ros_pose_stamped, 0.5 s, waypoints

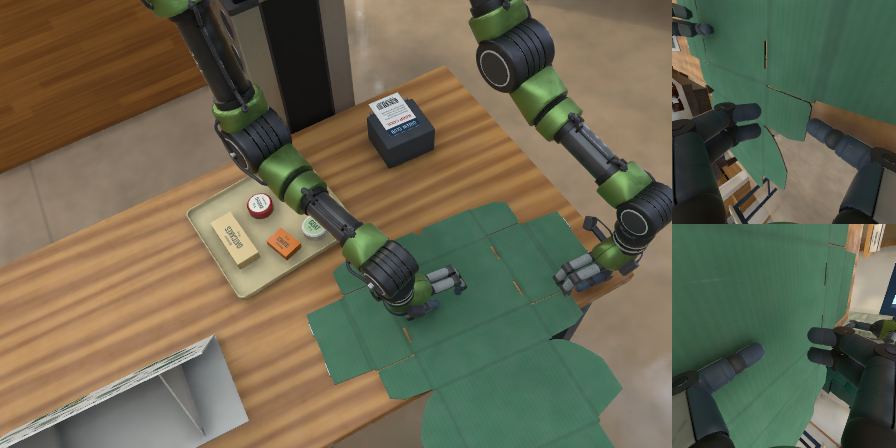R 526 17 26, 8 74 -67, 6 67 74, 42, tips 0 -28 128, 12 31 131, -12 31 131. L 634 220 36, -6 -67 -74, 7 74 -67, 44, tips 0 31 130, 12 -30 131, -12 -30 131. Base. Camera 940 -318 1141, -51 17 -84, 46 88 -10
right_pose: {position: {x: 0.5261, y: 0.0175, z: 0.0263}, orientation: {x: 0.046, y: 0.913, z: 0.404, w: 0.024}}
right_gripper: {position: 0.0418}
right_thumb: {thumb_x: 0.0000, thumb_y: -0.0281, thumb_z: 0.1282}
right_index: {index_x: 0.0115, index_y: 0.0308, index_z: 0.1306}
right_middle: {middle_x: -0.0115, middle_y: 0.0308, middle_z: 0.1306}
left_pose: {position: {x: 0.6340, y: 0.2201, z: 0.0356}, orientation: {x: -0.044, y: -0.932, z: 0.359, w: 0.016}}
left_gripper: {position: 0.0442}
left_thumb: {thumb_x: 0.0000, thumb_y: 0.0311, thumb_z: 0.1296}
left_index: {index_x: 0.0115, index_y: -0.0302, index_z: 0.1309}
left_middle: {middle_x: -0.0115, middle_y: -0.0302, middle_z: 0.1309}
base: {forward: 0.0000, left: 0.0000, turn_left: 0.000}

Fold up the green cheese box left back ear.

right_pose: {position: {x: 0.5254, y: 0.0184, z: 0.0194}, orientation: {x: 0.043, y: 0.906, z: 0.421, w: 0.022}}
right_gripper: {position: 0.0507}
right_thumb: {thumb_x: 0.0000, thumb_y: -0.0373, thumb_z: 0.1311}
right_index: {index_x: 0.0115, index_y: 0.0309, index_z: 0.1305}
right_middle: {middle_x: -0.0115, middle_y: 0.0309, middle_z: 0.1305}
left_pose: {position: {x: 0.6368, y: 0.2195, z: 0.0346}, orientation: {x: -0.043, y: -0.932, z: 0.359, w: 0.016}}
left_gripper: {position: 0.0443}
left_thumb: {thumb_x: 0.0000, thumb_y: 0.0312, thumb_z: 0.1295}
left_index: {index_x: 0.0115, index_y: -0.0302, index_z: 0.1308}
left_middle: {middle_x: -0.0115, middle_y: -0.0302, middle_z: 0.1308}
base: {forward: 0.0002, left: 0.0000, turn_left: 0.000}
